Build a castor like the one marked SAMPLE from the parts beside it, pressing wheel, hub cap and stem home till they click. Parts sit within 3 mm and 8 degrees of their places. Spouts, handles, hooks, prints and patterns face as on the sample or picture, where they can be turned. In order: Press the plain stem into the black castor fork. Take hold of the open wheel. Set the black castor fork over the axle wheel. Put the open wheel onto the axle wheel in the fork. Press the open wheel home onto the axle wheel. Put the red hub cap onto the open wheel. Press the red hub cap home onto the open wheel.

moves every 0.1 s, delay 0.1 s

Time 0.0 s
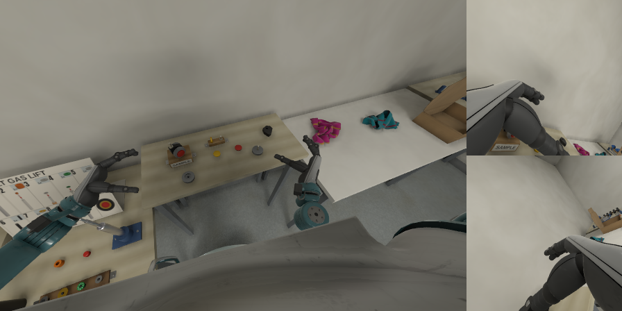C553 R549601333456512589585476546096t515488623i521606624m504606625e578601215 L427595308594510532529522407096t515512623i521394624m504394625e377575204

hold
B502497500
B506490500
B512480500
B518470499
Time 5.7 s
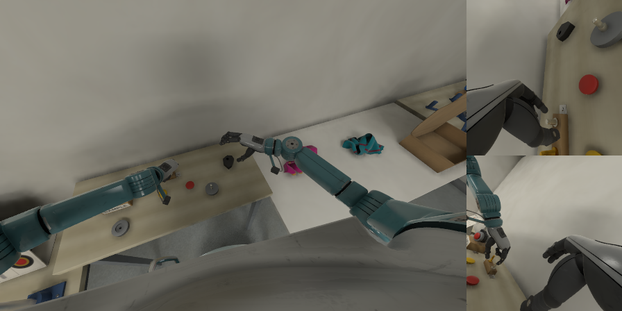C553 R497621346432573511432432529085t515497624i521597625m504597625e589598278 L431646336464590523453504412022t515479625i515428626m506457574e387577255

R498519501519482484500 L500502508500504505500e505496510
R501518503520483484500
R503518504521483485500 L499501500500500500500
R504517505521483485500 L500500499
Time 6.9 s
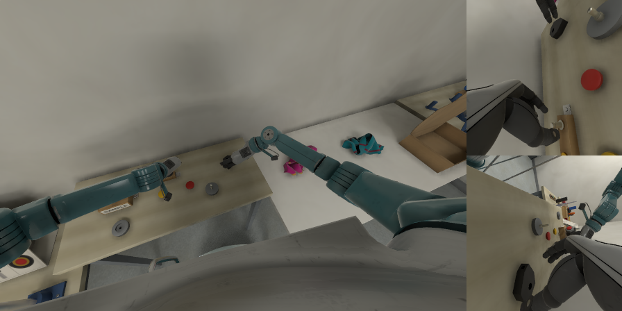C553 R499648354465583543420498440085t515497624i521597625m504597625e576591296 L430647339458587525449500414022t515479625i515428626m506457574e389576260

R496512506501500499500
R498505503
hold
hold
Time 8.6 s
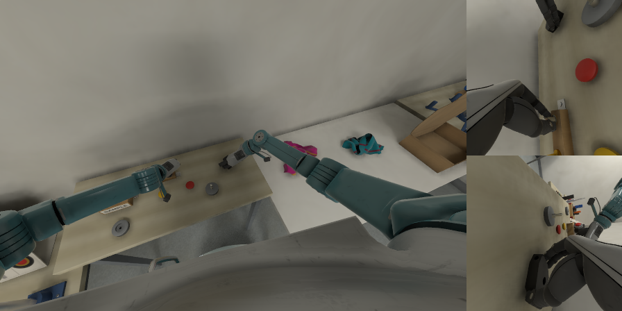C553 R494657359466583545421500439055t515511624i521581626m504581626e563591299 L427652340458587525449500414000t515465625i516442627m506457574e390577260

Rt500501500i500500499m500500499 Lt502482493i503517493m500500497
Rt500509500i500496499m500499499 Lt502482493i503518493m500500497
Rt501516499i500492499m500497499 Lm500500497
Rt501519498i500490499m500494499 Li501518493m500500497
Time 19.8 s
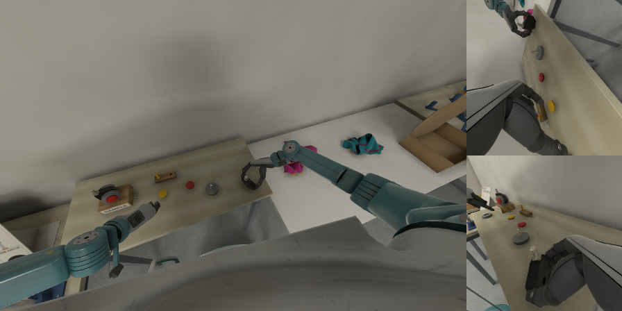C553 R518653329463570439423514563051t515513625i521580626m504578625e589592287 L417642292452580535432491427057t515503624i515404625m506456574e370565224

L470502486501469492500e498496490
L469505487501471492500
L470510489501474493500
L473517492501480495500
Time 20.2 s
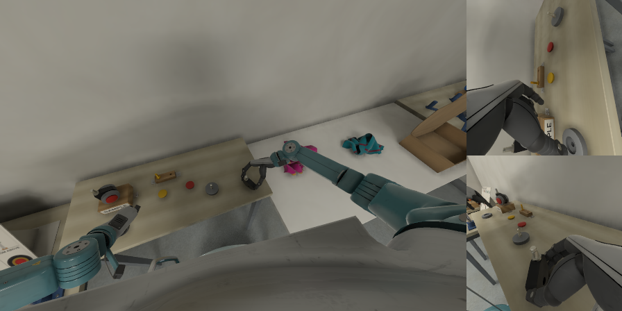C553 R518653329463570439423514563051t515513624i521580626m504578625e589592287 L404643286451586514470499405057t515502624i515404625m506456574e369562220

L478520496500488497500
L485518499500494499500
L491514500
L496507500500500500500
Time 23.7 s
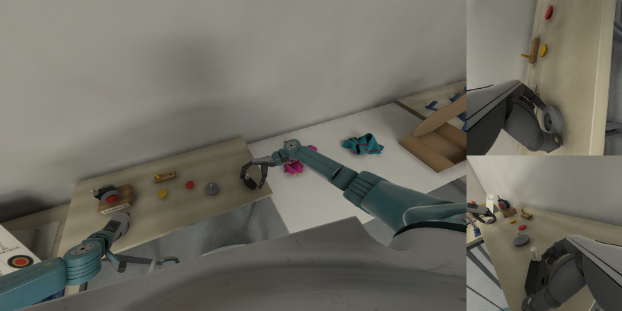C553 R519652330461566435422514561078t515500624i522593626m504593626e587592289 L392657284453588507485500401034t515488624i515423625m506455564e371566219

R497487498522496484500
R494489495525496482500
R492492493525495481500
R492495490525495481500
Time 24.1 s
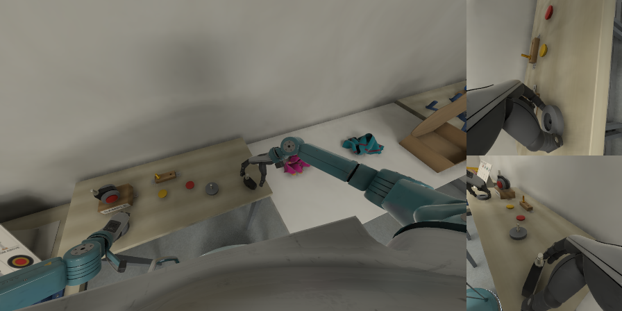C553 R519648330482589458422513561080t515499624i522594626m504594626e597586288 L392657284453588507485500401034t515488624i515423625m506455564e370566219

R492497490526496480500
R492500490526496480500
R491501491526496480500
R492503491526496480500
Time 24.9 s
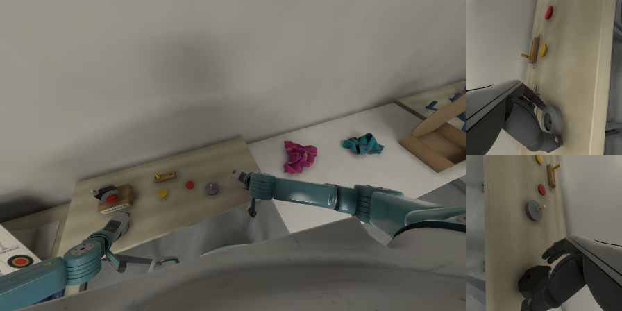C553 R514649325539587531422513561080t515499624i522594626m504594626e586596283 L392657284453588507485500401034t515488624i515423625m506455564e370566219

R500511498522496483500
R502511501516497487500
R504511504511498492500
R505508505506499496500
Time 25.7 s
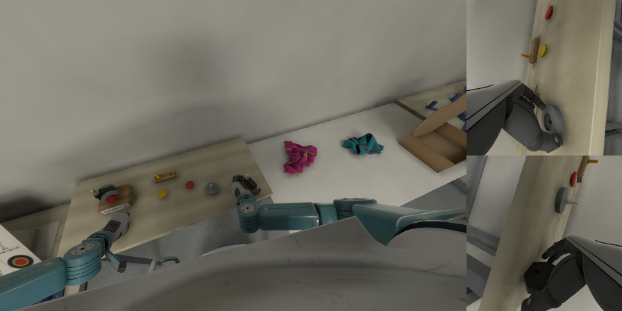C553 R517655326556557560422512561080t515499624i522594626m504594626e578602278 L392657284453588507485500401034t515488624i515423625m506455564e370566219

hold
Rt500505500i500496500m500496500
R500499500500499500500
Rt500505500i500496500m500495500
R500499500t500505500i500496500m500495500
Rt500505500i500496500m500495500
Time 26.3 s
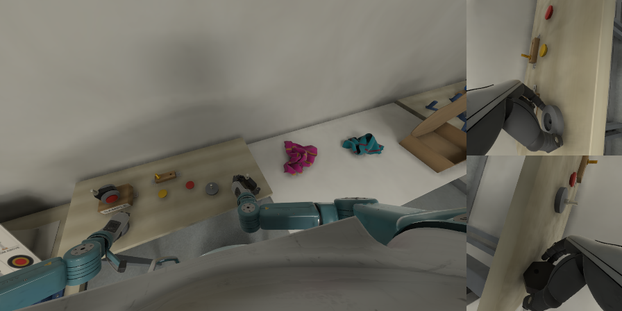C553 R517655326556557560422512561071t515504624i522590626m504590626e578602278 L392657284453588507485500401034t515488624i515423625m506455564e371566219

Rt500505500i500496500m500495500 Lt502481498m500500499
Rt500505500i500496500m500495500
Rt500504500i500496500m500495500
Rt500504500i500496500m500495500
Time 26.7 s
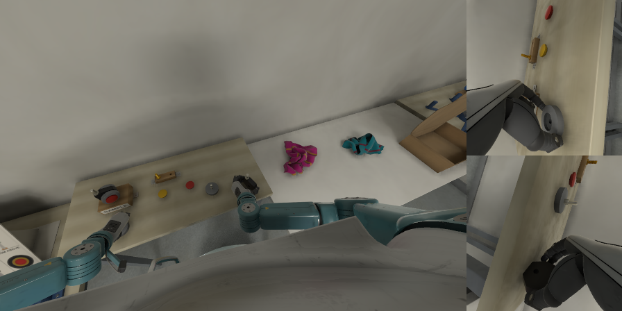C553 R517654327556557560422512561060t515509624i521585626m505584626e578602278 L392657284453588507485500401034t515488625i515423625m506455563e371566219

Rt500504500i500496500m500495500
Rt500499500i500495500m500500499
Ri500495500
Ri500495500
Rt500507500i500497500m500497500
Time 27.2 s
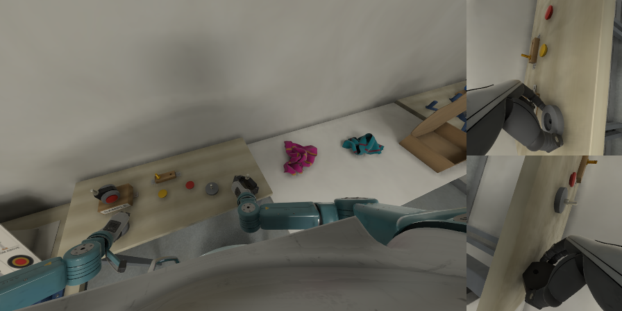C553 R517654327556557560422513561055t515510624i521579626m504582625e578602278 L392657284453588507485500401034t516488625i515423625m506455563e370566219

Rt501515499i499494499m500495500
Rt501521497i499491498m500493499
Rt501518498m500494499
Rt501519498i500489498m500492499
R500499500t501518498
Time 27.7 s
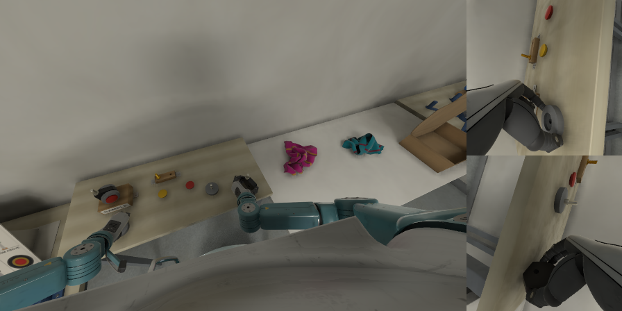C553 R517654327556557560422513561052t515513624i521578625m504581625e578602278 L392657284453588507485500401034t516488625i515423625m506455563e370566219

R499496500499500501500
R498492500499500502500
R495487501497502506500e502496505
R491484501494505511500e500497505
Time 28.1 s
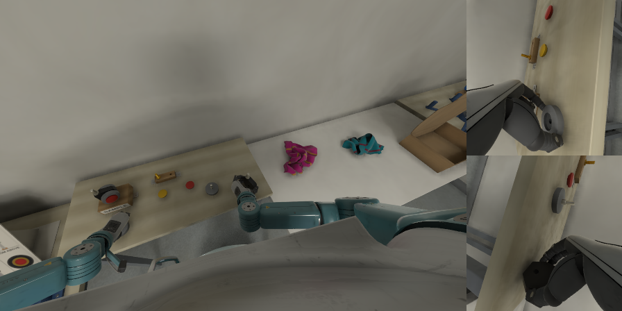C553 R516653326555559560421512560051t515512624i522578625m504580625e579601279 L392657284453588507485500401034t516488625i515423625m506455563e370566219

R485485501490509517500e498499503
R480488500487511522500
R477490501486511525500
R477492501486512526500
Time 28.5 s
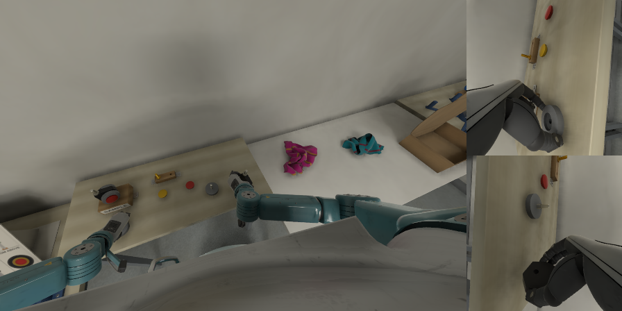C553 R510648326545577545427503568051t515512624i522578625m504580625e578601280 L392657284453588507485500401034t516488625i515423625m506455563e371566219

R478493500486512527500
R478494500486512527500
R478494500485512527500e499502496
R478495500485512526500
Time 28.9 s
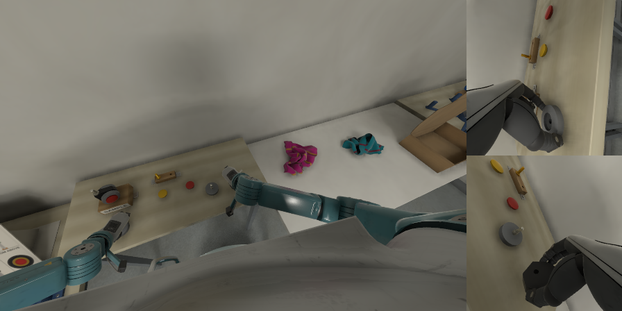C553 R499646325516597520441493581051t515512624i522578625m504580625e577603278 L392657284453588507485500401034t516488625i515423625m506455563e371566219

R479495501486512526500
R479496500486512526500
R479497500486512526500
R480498499486511526500
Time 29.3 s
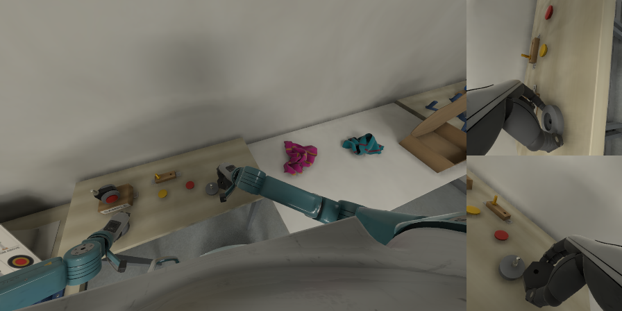C553 R488644325479598499460492591051t515512624i522578625m504580625e576604274 L392657284453588507485500401034t516488625i515423625m506455563e371566219

R483500500488509522500
R487502500491508517500
R491503499494505510500
R496503499497502505500
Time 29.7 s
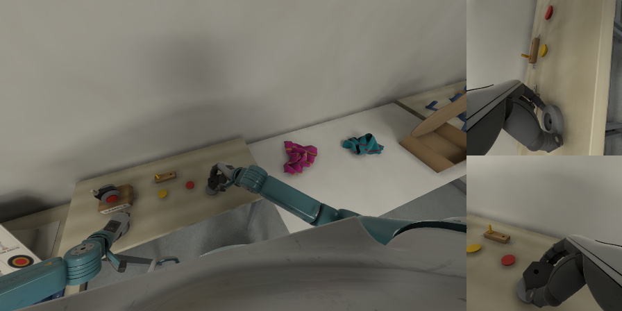C553 R480643324448584488475499597051t515512624i522578625m504580625e574607269 L392657284453588507485500401034t516488625i515423625m506455563e370566219

R498502500499501502500
R500501500
hold
hold
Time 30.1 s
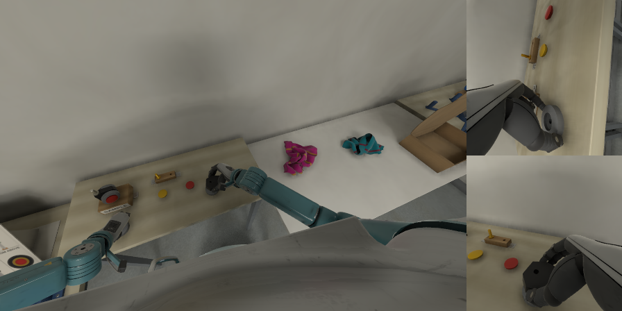C553 R478644324444581487478501597051t515512624i522578625m504580625e573607268 L392657284453588507485500401034t516488625i515423625m506455563e371566219

hold
R500501501501500498500
R499502501502500497500
R499503500
R500505500
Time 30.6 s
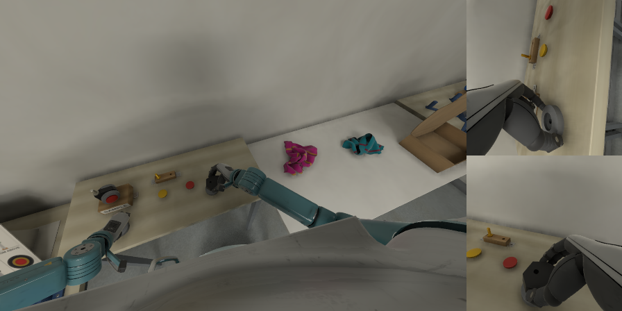C553 R478644324446583488478500597051t515512624i522578625m504580625e572607268 L392657284453588507485500401034t516488625i515423625m506455563e371566219

R500506500
R500505500
R500505500
R500505500
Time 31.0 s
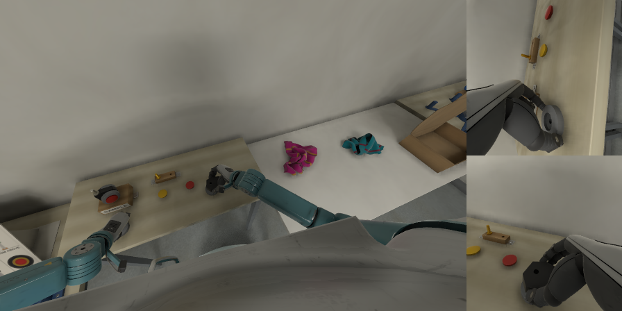C553 R478647324446583488478499597051t515512624i522578625m504580625e572608267 L392657284453588507485500401034t516488625i515423625m506455563e371566219

R500506500
R500505500
R500505500
R500505500
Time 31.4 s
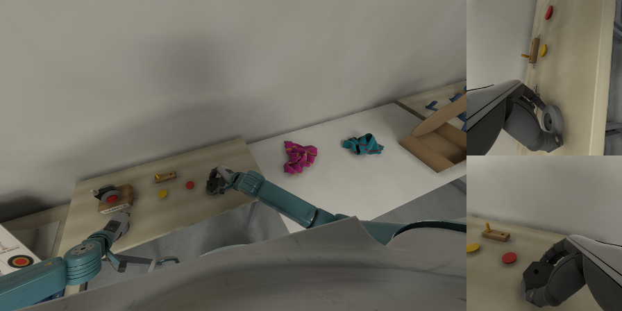C553 R478649324446583488478499597051t515512624i522578625m504580625e572608267 L392657284453588507485500401034t516488625i515423625m506455563e371566219

R500506500
R500506500
R500505500t500519497m500492498
R500505500
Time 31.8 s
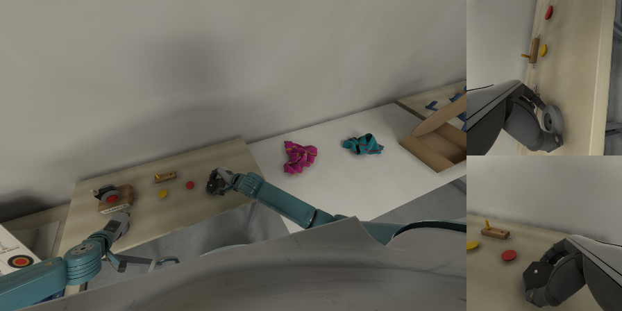C553 R478652324446583488478500597051t515512624i522578625m504580625e571608266 L392657284453588507485500401034t516488625i515423625m506455563e371566219

R500505500e500499502
R500505500e500499502
R501505501e500500501
R500505500e499501500
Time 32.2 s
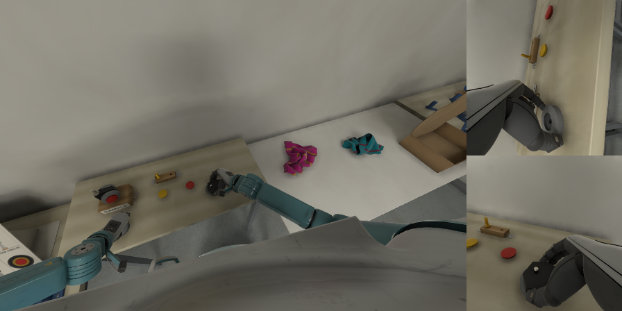C553 R478654324446583488478499597051t515512624i522578625m504580625e571608267 L392658284453588507485500401034t516488625i515423625m506455563e371567219

R500505500
hold
R500500500
hold
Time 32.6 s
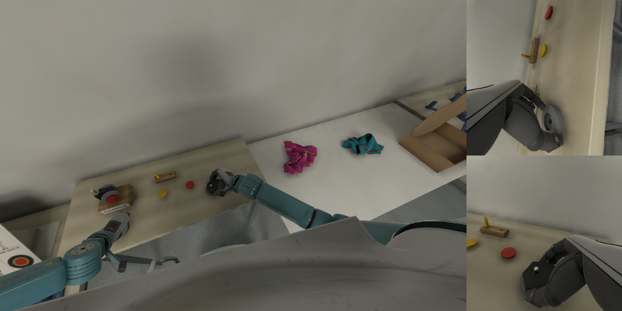C553 R478654325445583488478499597051t516512624i522577625m504579625e571608267 L392657284453588507485500401034t516488625i515423625m506455563e370566219

hold
hold
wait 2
R500500499t499510499i499495499m500496499 L501496500t502473495i503526494
R500499499t500501500i500500501m500499500 L504492501500501500500t502467492i503532491
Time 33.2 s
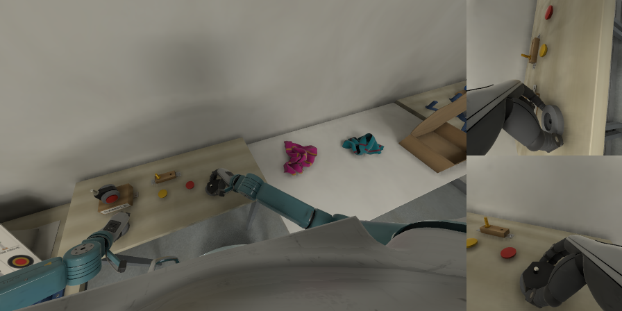C553 R478654324446583488478499597051t516512624i522577625m504580625e571608267 L392657284453588507485500401034t516488625i515423625m506455563e371566219

Rt500499500i500501500m500501500 L512489505500505500500t502465492i503533490
Rt500499500i500501500m500502500 L523488509500508500500i504533490
Rt500498500i500502500m500502500 L537490514500513500500
R501499500t500498500i500503500m500503500 L547493519500517500500
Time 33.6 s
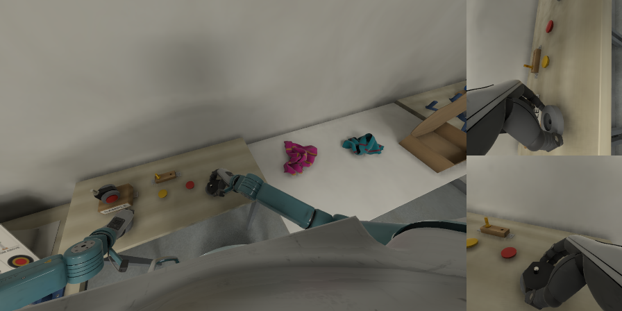C553 R478654324446583488478499597055t515510624i521579625m504582625e571608267 L399653287453588511477500403033t516488625i514423625m506455563e370566220

R503497501t500492500i500510500m500508500 L554496521500519500500
R506493502t500492500i500512500m500510500 L557497522500520500500e512519527
R513485504500502499500 L557496523500520500500e514517531
R522479507500505499500 L556494525500519500500e516516532
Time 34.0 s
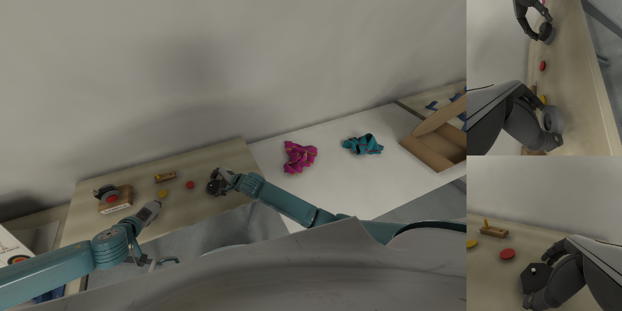C553 R480651325446583488478499598072t515503624i522590625m504590625e573608267 L423651296458588523451500413033t516488625i514423625m506455563e375573228

R533475512500510498500 L556493525500518499500e519515534
R541474515499513497500 L555492526500518499500e520512537
R542477517500515497500 L554490528500517500500e522508540
R539482516500515497500 L553490528500517500500e525505541
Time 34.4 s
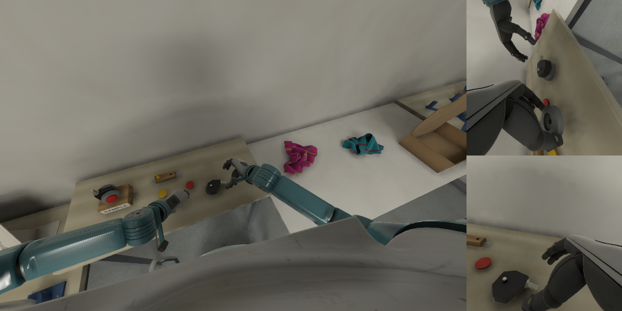C553 R495641330448585496493500600076t515501624i522592625m504592625e580606265 L447648307466588534429500429033t516488625i514423625m506455563e382580243

R528487512500512498500 L552490528500516499500e527501540
R517493507500507499500 L550491526500515499500t501465491e528498539
R508497503500503499500 L542494522500513500500
L532498517500510500500
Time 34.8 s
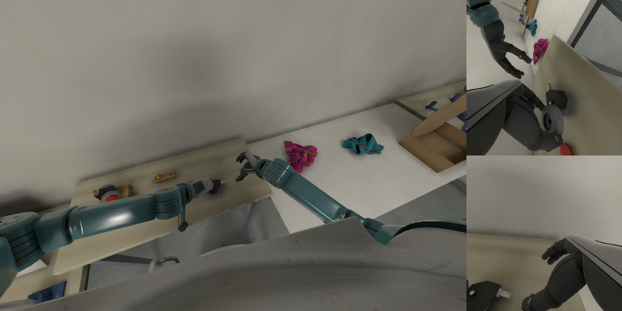C553 R506636335450586504508500600076t515501624i522592625m504592625e585605263 L469644319475588541415500447033t515487624i514423625m506455563e394581260

L519500511500506499500
R499500500 L509501505500503499500
L503501502
hold
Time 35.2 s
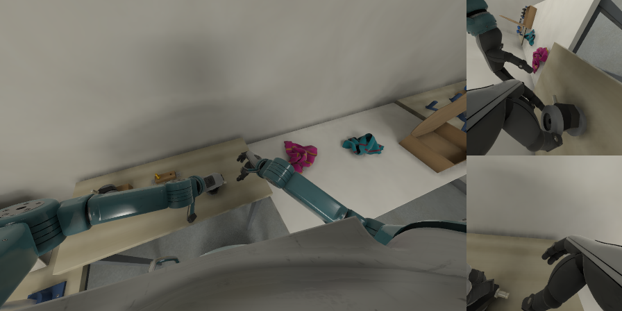C553 R506636335450587504508500600076t515501624i522592625m504592625e585605263 L476644323478588543411500454033t515487624i514423625m506455563e400580267

hold
hold
L499501499t501466492i506534490
L499502498499500501500
L500503499
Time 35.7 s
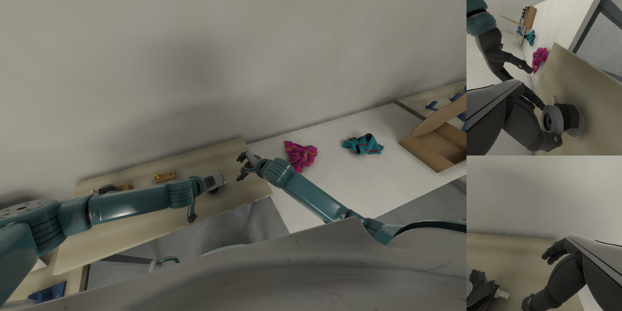C553 R506636335450587504508500600076t515501624i522592625m504592625e585605263 L476645323478588542411500454033t514487624i516423625m506455563e401580267

L500504500499500500500
L500505499
L500506499
L500506500t507466492
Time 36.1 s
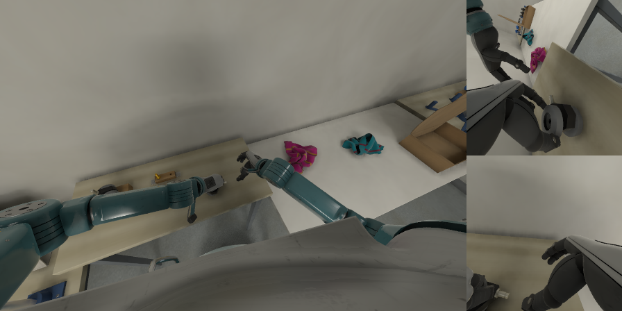C553 R506636335450586504508500600076t515501624i522592625m504592625e585605263 L476646323478588541411499454033t511487624i518423625m506455563e401581267

L500506500
L500506500
L500506500
L499508500
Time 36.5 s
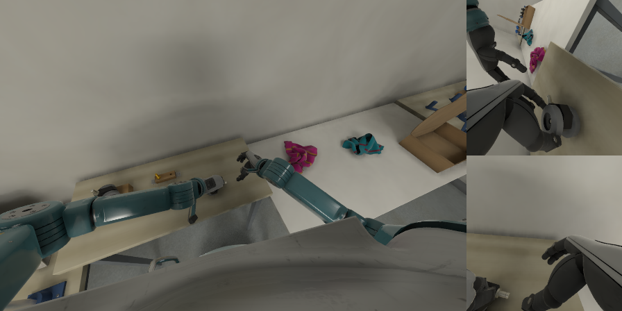C553 R506636335450586504508500600076t515501624i522592625m504592625e585605263 L476648323478588542411500454033t513487624i518423625m506455563e402582267

L499510500t507465492i501533490
L499511500
L500499500
Lt505465492
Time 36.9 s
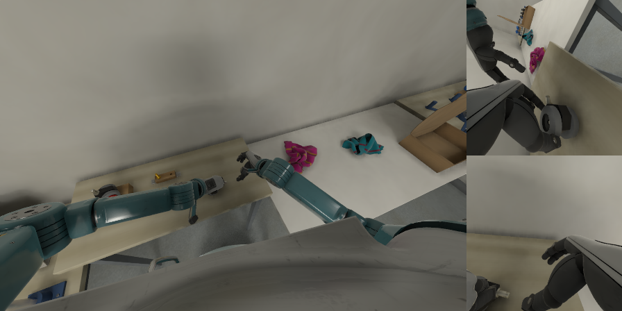C553 R506636335450586504508500600076t515501624i522592625m504592625e585605263 L477649323478588542411500455033t512488624i514424625m506455563e402583267

hold
hold
L499501500
hold
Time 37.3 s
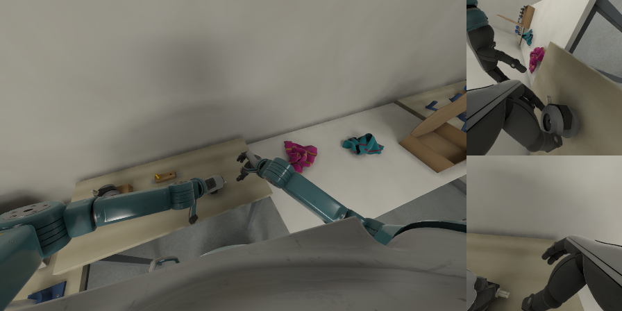C553 R506636335450586504508500600076t515501624i522592625m504592625e585605263 L477648323478588541411499454034t514488624i514424625m506455563e402582267

L499500500
L499498500
L499497500
Lt502465492
hold
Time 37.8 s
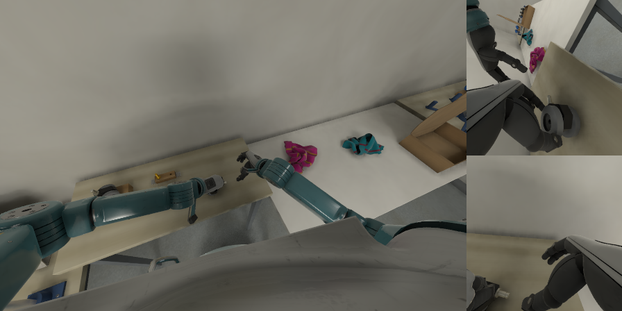C553 R506636335450586504508500600076t515501624i522592625m504592625e585605263 L476648323478588541411499454034t514488624i514424625m506455563e401582266

hold
Lt500482498i503517497
L500499500t501500500i500501500
Lt501501500i500499500
Lt500501500i499498500
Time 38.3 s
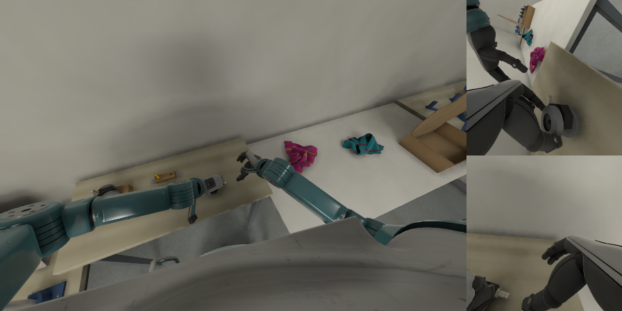C553 R506636335450587504508500600076t515501624i522592625m504592625e585605263 L476647323478588541411499454035t514489624i514423625m506455563e401582267

Lt500501500i500498500
Lt500502500i500498500
Lt500505500i500492500m500501504
Lt501503500i501493500m500501506
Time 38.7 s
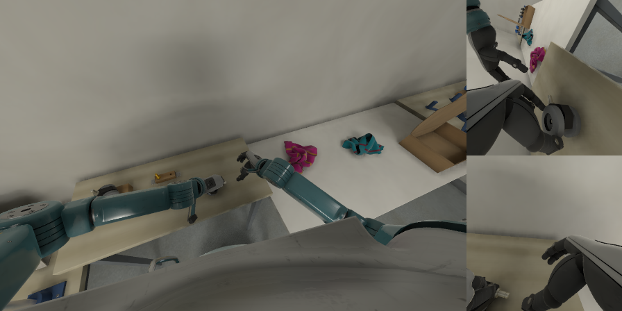C553 R506636335450587504508500600076t515501624i522592625m504592625e585605263 L476647323478588541411499454039t514491624i514420625m506455563e401582267

L500498500t501501500m500500506
L500497500499500500500i501499500m500500506
L499494501494500497500t500499500m500500506
L499492502489500494500
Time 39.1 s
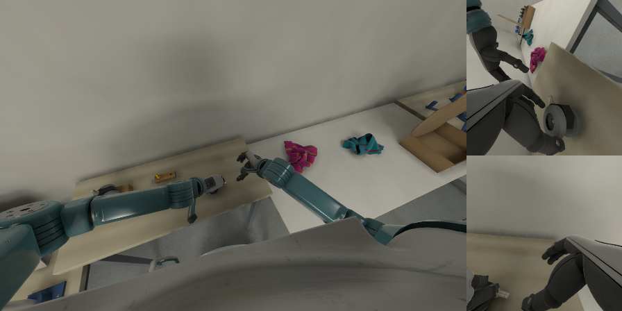C553 R506636335450587504508500600076t515501624i522592625m504592625e585605263 L476647323478589541411499454044t515494624i514414625m506456570e401581267

L498492504485500492500t500499500
L498494504482500491500
L498496503484500492500
L499497502489500495500
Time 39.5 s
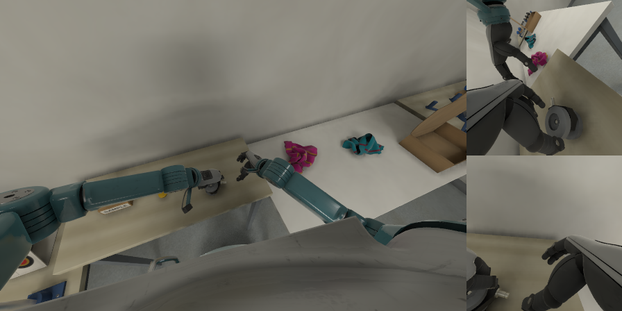C553 R506636335450587504508500600076t515501624i522592625m504592625e585605263 L476644323488597522411499455043t515493624i515414625m506456574e399573272

L500499501495500497500
hold
hold
Lt500498500i500503500
